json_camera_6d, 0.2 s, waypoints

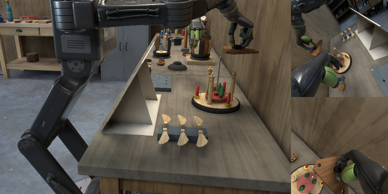R 380 -213 1056, -1 93 38, 100 -3 9, 19, tips 15 29 125, 24 62 126, 6 64 125, -10 42 58, -21 41 52. L 232 -260 1283, -1 93 36, -10 -36 93, 27, tips 15 -26 125, 24 -67 125, 7 -68 126, -10 -40 66, -22 -39 59. Base. Camera 464, 1 -93 -36
{"right": {"position": [0.380, -0.213, 1.056], "rotation": [-0.089, -0.379, 0.921, 0.996, -0.026, 0.086], "gripper": 0.019, "thumb": [0.015, 0.029, 0.125], "index": [0.024, 0.062, 0.126], "middle": [0.006, 0.064, 0.125], "ring": [-0.010, 0.042, 0.058], "little": [-0.021, 0.041, 0.052]}, "left": {"position": [0.232, -0.260, 1.283], "rotation": [-0.995, 0.032, -0.099, -0.104, -0.362, 0.926], "gripper": 0.027, "thumb": [0.015, -0.026, 0.125], "index": [0.024, -0.067, 0.125], "middle": [0.007, -0.068, 0.126], "ring": [-0.010, -0.040, 0.066], "little": [-0.022, -0.039, 0.059]}, "base": [0.000, 0.000, 0.000]}

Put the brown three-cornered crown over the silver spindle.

{"right": {"position": [0.370, -0.212, 1.067], "rotation": [-0.089, -0.379, 0.921, 0.996, -0.026, 0.086], "gripper": 0.004, "thumb": [0.017, 0.037, 0.123], "index": [0.023, 0.057, 0.124], "middle": [0.006, 0.062, 0.125], "ring": [-0.010, 0.042, 0.058], "little": [-0.021, 0.041, 0.052]}, "left": {"position": [0.232, -0.260, 1.283], "rotation": [-0.995, 0.032, -0.099, -0.104, -0.362, 0.926], "gripper": 0.027, "thumb": [0.015, -0.025, 0.125], "index": [0.024, -0.068, 0.125], "middle": [0.007, -0.068, 0.126], "ring": [-0.010, -0.040, 0.066], "little": [-0.021, -0.039, 0.058]}, "base": [0.000, 0.000, 0.000]}
